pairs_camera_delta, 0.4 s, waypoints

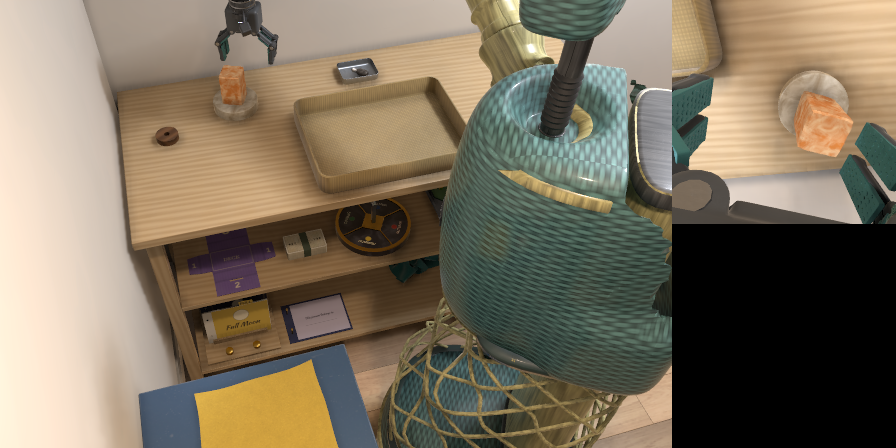R -225 -430 1725, 1 67 74, -99 -10 10, 112. Base. Camera 1201, 0 -66 -75

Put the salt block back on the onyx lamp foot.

done
